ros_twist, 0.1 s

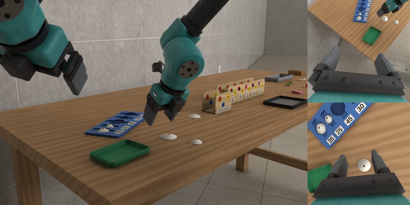R 675 -16 56, 52 5 -85, 9 -100 0, 63. L 506 299 219, 64 -42 -64, -68 -69 -24, 94. Camera 2 397 282, 84 -49 -23, -51 -86 -1

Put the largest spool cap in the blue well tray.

right_twist: {linear: {x: -0.046, y: -0.038, z: -0.054}, angular: {x: -0.03, y: 0.02, z: -0.05}}
right_gripper: {position: 0.063}
left_twist: {linear: {x: 0.000, y: 0.000, z: 0.000}, angular: {x: 0.00, y: 0.00, z: 0.00}}
left_gripper: {position: 0.094}
